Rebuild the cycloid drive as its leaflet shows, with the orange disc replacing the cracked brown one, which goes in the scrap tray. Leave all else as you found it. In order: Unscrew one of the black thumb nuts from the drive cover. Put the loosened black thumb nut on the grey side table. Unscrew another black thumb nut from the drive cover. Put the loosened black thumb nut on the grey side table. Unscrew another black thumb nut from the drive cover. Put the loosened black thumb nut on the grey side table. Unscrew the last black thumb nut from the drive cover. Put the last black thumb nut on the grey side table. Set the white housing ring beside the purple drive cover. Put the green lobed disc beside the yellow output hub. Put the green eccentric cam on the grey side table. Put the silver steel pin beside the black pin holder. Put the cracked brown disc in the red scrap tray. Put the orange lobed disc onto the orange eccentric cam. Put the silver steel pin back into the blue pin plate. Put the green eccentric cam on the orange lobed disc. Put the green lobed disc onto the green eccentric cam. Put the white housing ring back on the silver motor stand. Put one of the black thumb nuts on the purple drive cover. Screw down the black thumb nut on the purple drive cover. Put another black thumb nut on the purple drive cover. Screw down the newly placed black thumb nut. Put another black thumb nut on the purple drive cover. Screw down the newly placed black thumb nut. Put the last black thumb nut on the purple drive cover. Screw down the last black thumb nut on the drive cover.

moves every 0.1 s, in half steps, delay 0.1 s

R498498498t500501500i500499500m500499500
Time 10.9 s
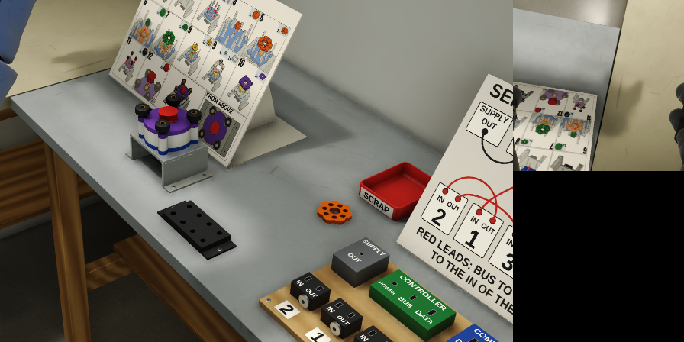C535 R413635618500600499430500571152t500408677i515590678m485590678e460533517

R510498487500506500500t500509500i500491500m500491500
R530498467500518500500t500512500i500488500m500488500e528486469
R551500448500524500500t500511499i500489499m500489499e544478449
R565500431500526500500t500508499i500490499m500490499e570488442
R571504426500526500500t500506500i500489500m500489500e586502440
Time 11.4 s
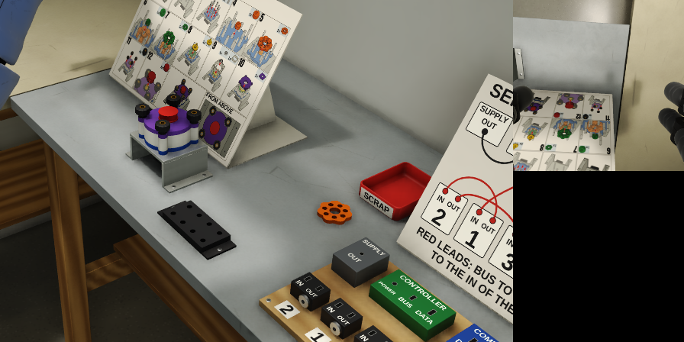C535 R422635610500600500440500580133t500421677i515577678m485577678e466531510

R576508425500526500500t500506500i500488500m500488500e586508438
R574514424500526500500t500506500i500488500m500488500e582512437
R571516426498526500500t500507500i500488500m500488500e578514439
R569520426498526500500t500508500i500488500m500488500e574516440
R569526428498526500500t500509500i500495500m500495500e570520440
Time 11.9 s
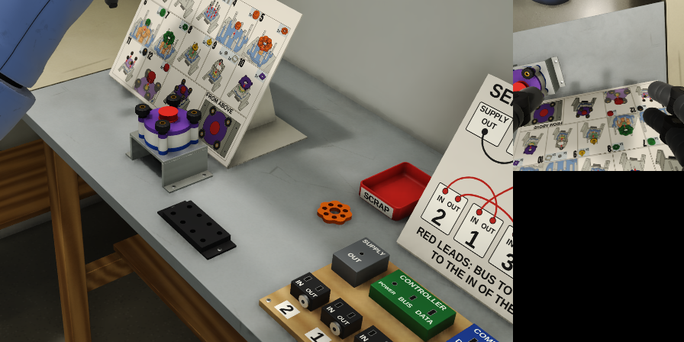C535 R443639589500600501462499592104t500431677i515558678m485558678e489532492

R567534430498524500500t500509500i500495500m500495500e568524440
R567540432498524500500t500509500i500496500m500496500e566530441
R565546433498526500500t500509500e563534445
R562552437498526498500t500503500i500495500m500495500e561536449
R555556442498526498500t500517498i500483498m500483498e558540455
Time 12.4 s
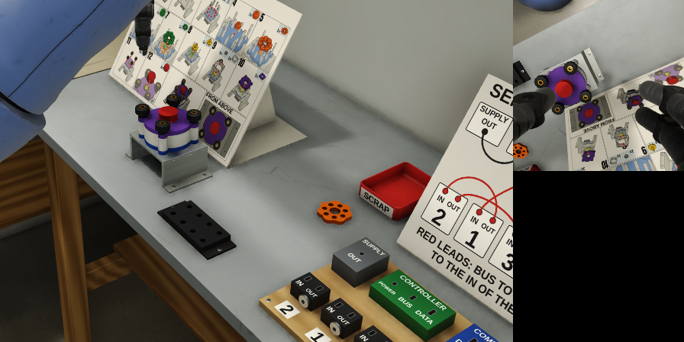C535 R462651570499600500485500599083t500445677i515551678m485551678e508539475

R549562447500526500500t500504500i500497500m500497500e553544460
R539558458500526500500t500499500i500505500m500505500
R528548469498526500500i500509501m500509501
R516532482498518498500t500497500
R503512494500508498500
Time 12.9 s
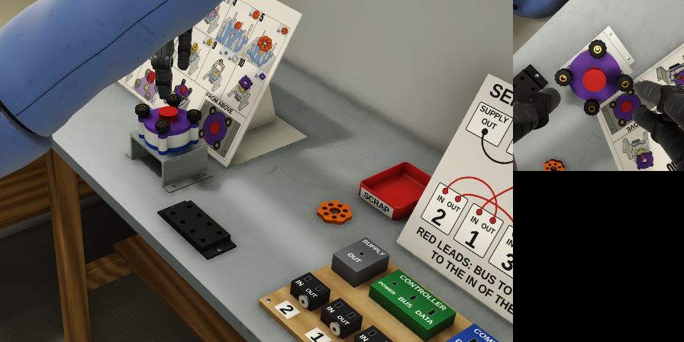C535 R474666559499600500509500600078t500448677i515549678m485549678e521549465

hold
R496496500
hold
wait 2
R496496500
hold
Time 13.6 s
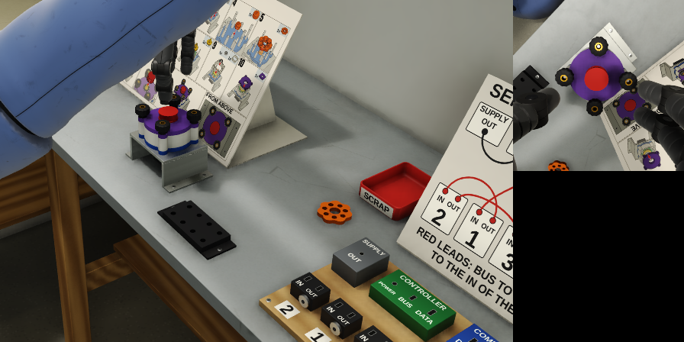C535 R474667558500600500511500599079t500448677i515550678m485550678e522551464

R496496502
hold
hold
R504500497500506500500t500505500i500495500m500495500
R511502495500512500500t500512500i500488500m500488500
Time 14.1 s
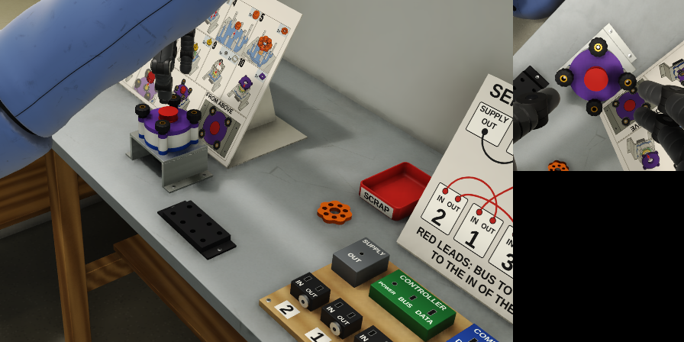C535 R474667558500600500511500599079t500448677i515550678m485550678e522550465

R517504494500514500500t500512500i500488500m500488500
R517504496500514500500t500512500i500488500m500488500
R517506496500514500500t500512500i500488500m500488500e509508489
R517508494500514500500t500512500i500488500m500488500
R517510494500514500500t500512500i500488500m500488500
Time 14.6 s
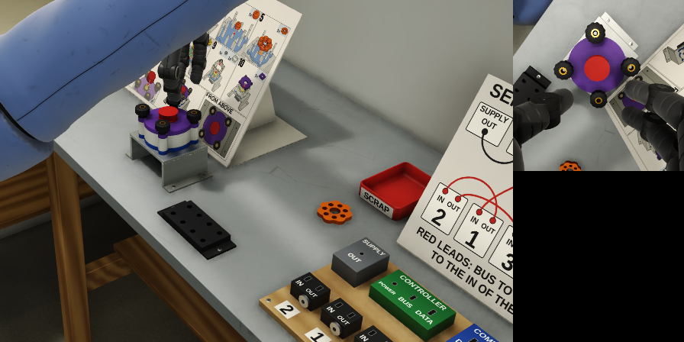C535 R479668557500600500523500597047t500465677i515534678m485534678e525553462

R515512496500516500500t500504499i500496499m500496499
R510512497500516498500t500517494i500486496m500486496
R506512499500514498500t500503499i500497499m500497499
R502512498500512500500t500515495i500488497m500488497
R500510498500510500500t500496503i500502502m500502502
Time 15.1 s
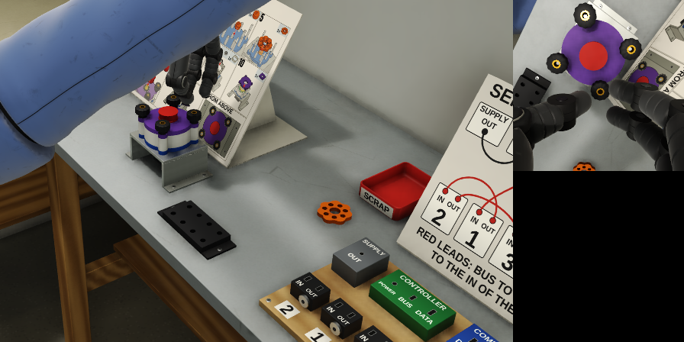C535 R483672556500600500537500593014t500482673i515519676m485519676e527556461

R498510500500506500500t500506499i500495499m500495499
R496508502t500492503i500505502m500505502
Rt500494502
hold
Rt500498501
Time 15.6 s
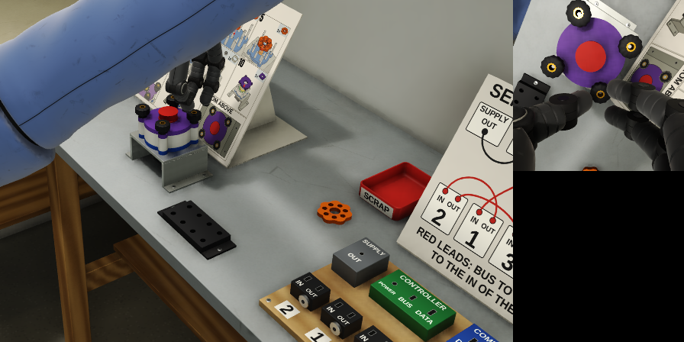C535 R483675556500600500541500591016t500480675i515519677m485519677e528558461

hold
R498500500t500502500i500498500m500498500
R498510500
R496520498t500502500e503510504
R496518498500498500500t500504500i500496500m500496500
R496506500500494498500
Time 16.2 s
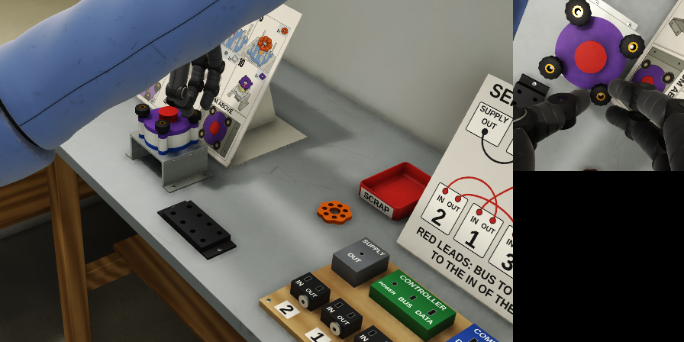C535 R483678556500600500541500591016t500480676i515519678m485519678e529559462

R498500500500494498500t500504500i500496500m500496500
R498498500500488500500t500501500i500500499m500499500
R498498500500456500500t500503498i500499499m500498499
R500498500500422500500i500499499e494490497
R500498500500408500500t500504499i500497500m500497499
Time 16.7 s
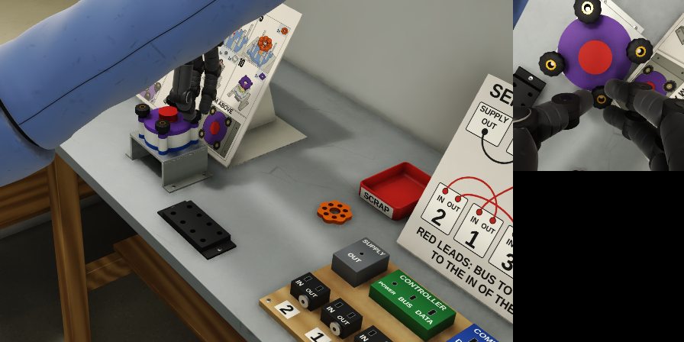C535 R483679556500600500525500597009t500484676i515515677m485516678e528559462

R498498500500406500500e492486499
R500498500500406498500
R500498502500406498500t500503499m500498499e490484499
R498498502500404500500i500498499m500497499
R498498502500404500500t500504498i500497499m500497499e490486501
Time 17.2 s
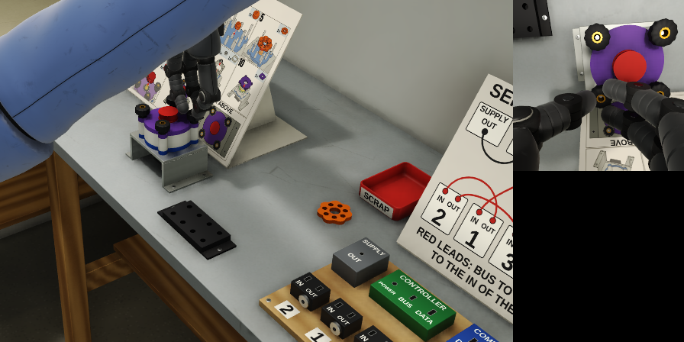C535 R484678556500600500441500580005t500486675i515513677m485514677e525553462

R498500502500406500500t500504498m500496499
R498500502500406498500t500504499i500496499e488484503
R498500502500406498500t500504499m500496499
R498500502500406500500t500504499i500495498m500496498e488484503
R498500502500406500500t500504498m500496498
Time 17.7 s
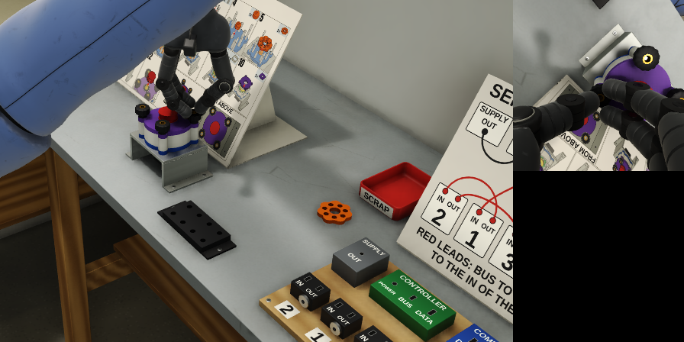C535 R484678556500600500400500503000t500490674i515513677m485512677e521548462

R498500504500404500500i500494497m500495498e487484505
R498500504500404498500
R496500503500406498500e483482506
R496500503500406500500i500494498
R496500503500404500500e483482504
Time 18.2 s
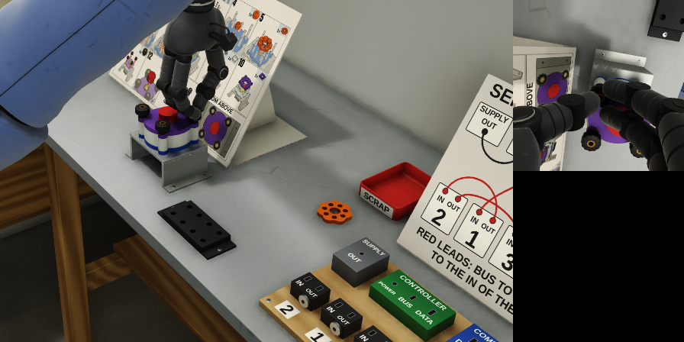C535 R484678557500600500435500424000t500490673i515513677m485512677e517543463

R496500503502402500500
R494500501502400498500e481480504
R494500501500400498500
R494500501500402500500e481480506
R494500501500402500500
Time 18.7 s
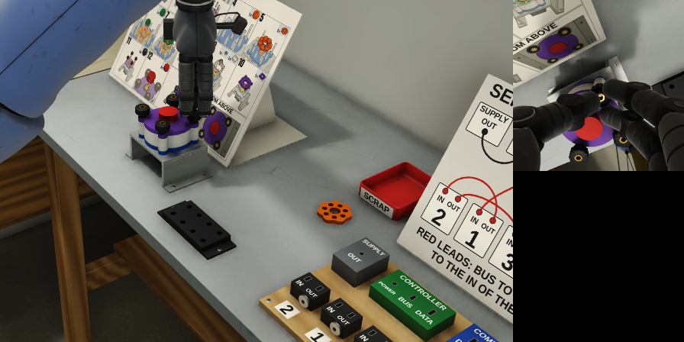C535 R483678557500600499523499403000t500490673i515513677m485512677e511537465

R494500501502400500500
R494500501502400500500e480482502
R494500499502402500500
R494498499500402500500
R494500499500400500500e479482506
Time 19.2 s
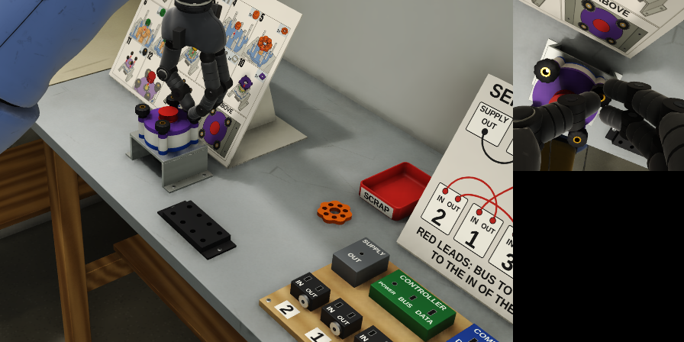C535 R483678556500600500592500460000t500491673i515514677m485512677e504530466

R494500499500400500500
R494500499500400500500e477482505
R494500499500420500500
R494500501500460500500
R494500501500488502500
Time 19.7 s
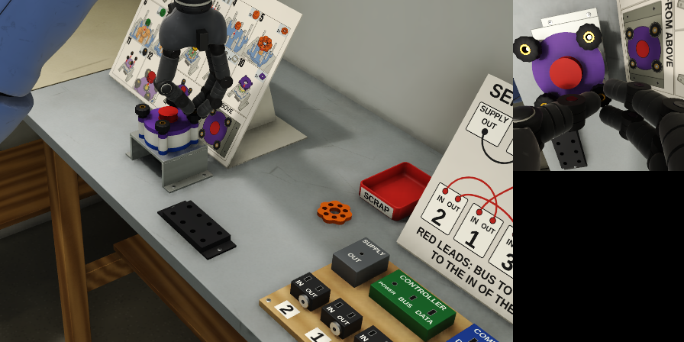C535 R483678556501600500589499546000t500491673i515514677m485512677e497525467

hold
hold
R494496501500504500500t500502499i500494497m500496498
R492496501500514500500t500498501i500498499m500500499e531522492
R492496503502548500500t500492503i500502500m500504501e581566482
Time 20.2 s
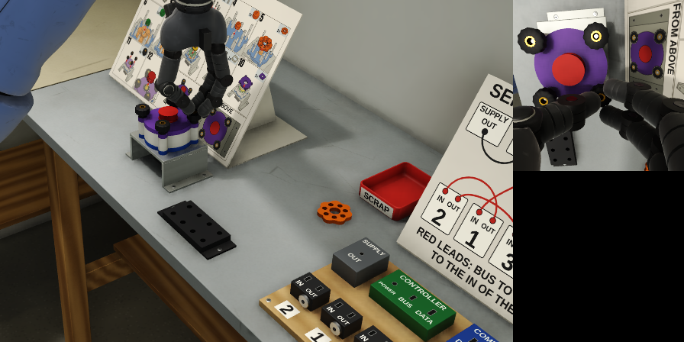C535 R483678556500600500586500550000t500491673i515514677m485512677e497524467

R494496503502582502500t500489503i500504500m500505501e607594479
R498496502500596502500i500505501m500503501
R500498504500600500500t500496501i500503501
R496496503500600500500
R496496502500600500500
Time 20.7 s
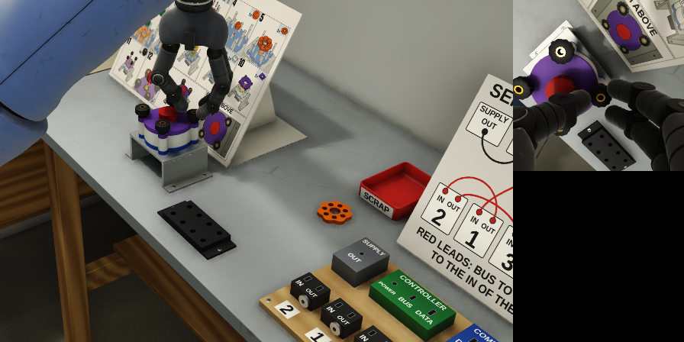C535 R483678557500600500599500483015t500480676i515518678m485518678e514540464

R498498502500598500500
R500500502500598500500e518526500
R500500502500598500500
R500498502500598500500e518524500
R500496502500598500500
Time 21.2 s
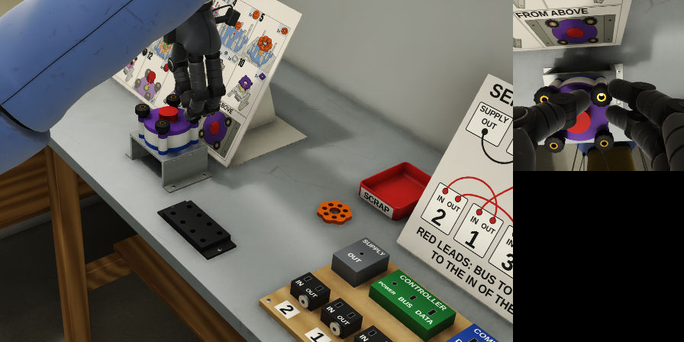C535 R483678557500600500544500410016t500480676i515519678m485519678e520547463

R500498500500598500500e518524500
R500498498500598500500
R500498500500598500500e516522498
R500498500500596500500
R498498500500592500500e514520498
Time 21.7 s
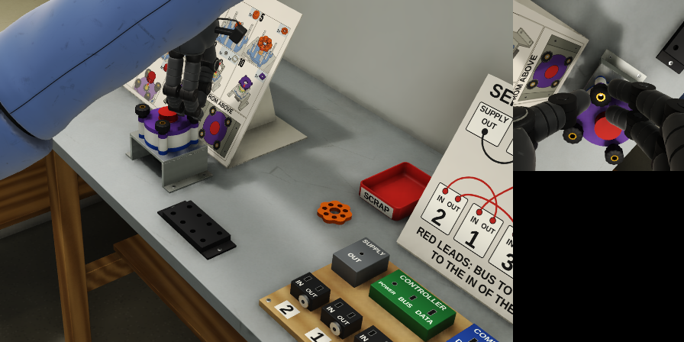C535 R484678557500600500454500411016t500480676i515519678m485519678e524552462

R498498498500590500500e510516497
R498498498500588502500e502504498
R498498498500588502500
R496496498500592500500e510516499
R496498498500594500500
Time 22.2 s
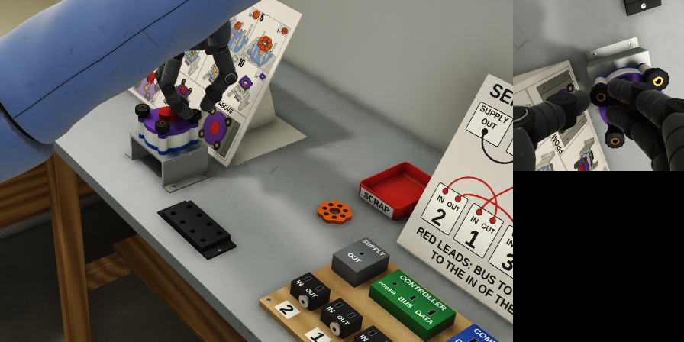C535 R484678557500600500403500477016t500480676i515519678m485519678e526555462

R498498498500594500500e512520499
R496498498500594500500
R494498497500594502500e512520499
R496498498500594502500
R496496498500594500500
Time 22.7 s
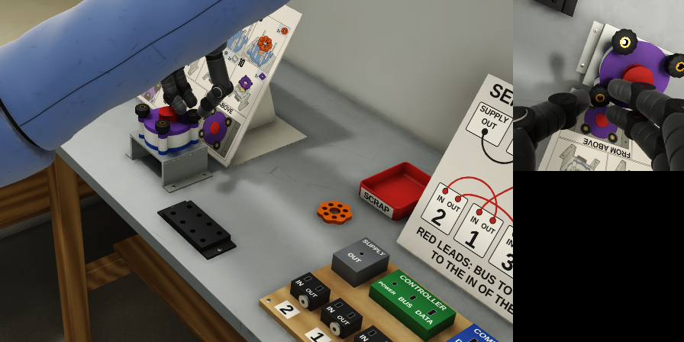C535 R484678556500600500421500562016t500480676i515519678m485519678e529560461

R494498497498594500500e508518503
R494498499500594500500
R494498501500594500500e510518501
R496498500500594500500
R496498502500594500500e510518503
